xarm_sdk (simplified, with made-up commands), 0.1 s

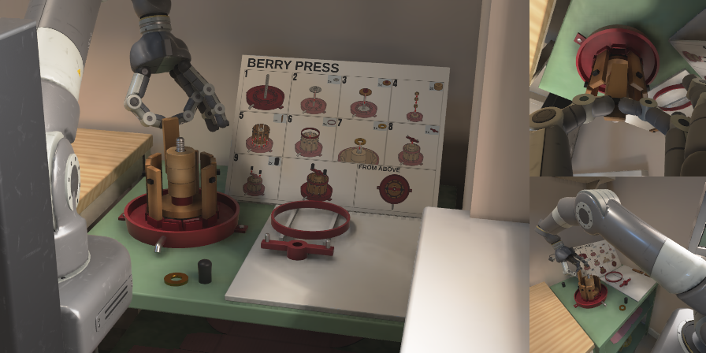R 682 39 175, -32 -23 -92, 60 -80 -1, 4, tips 0 -17 158, 30 95 176, 0 11 160, -30 95 175. Base. Camera -818 -510 683, 91 22 -36, 24 -97 1
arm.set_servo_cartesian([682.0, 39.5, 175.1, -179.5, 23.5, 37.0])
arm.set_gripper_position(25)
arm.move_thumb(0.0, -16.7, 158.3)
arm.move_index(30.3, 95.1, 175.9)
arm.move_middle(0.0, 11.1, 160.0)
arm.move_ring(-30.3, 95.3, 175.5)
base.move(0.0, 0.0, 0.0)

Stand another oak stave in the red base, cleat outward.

arm.set_servo_cartesian([682.2, 39.6, 149.9, -179.7, 23.2, 37.0])
arm.set_gripper_position(0)
arm.move_thumb(0.0, -11.7, 155.6)
arm.move_index(30.3, 95.0, 175.9)
arm.move_middle(0.0, 3.4, 155.9)
arm.move_ring(-30.3, 95.4, 175.4)
base.move(0.1, 0.0, 0.0)
